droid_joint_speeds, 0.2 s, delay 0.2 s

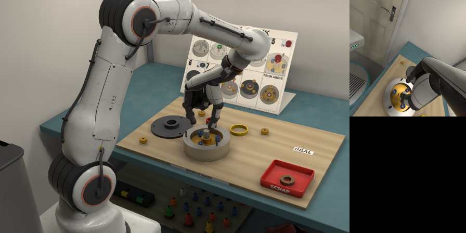R joints 17 22 96 5 96 -144, 541 -27 119, -10 0 -99, 3 100 0, 24, tips 21 35 177, 21 98 178, 9 62 102, -14 57 93, -31 57 81. Torso joints 481. Base. Camera -450 -595 776, 72 49 -49, 53 -85 -6

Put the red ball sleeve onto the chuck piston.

[-0.10, 0.09, -0.15, 0.33, -0.43, 0.56, 0.81, 0.000, 0.000, 0.000, 0.000, 0.000, 0.000, 0.000, 0.000, 0.000, 0.000, 0.000, 0.000, 0.000, 0.000, 0.000, 0.000, 0.000, 0.000, 0.00]
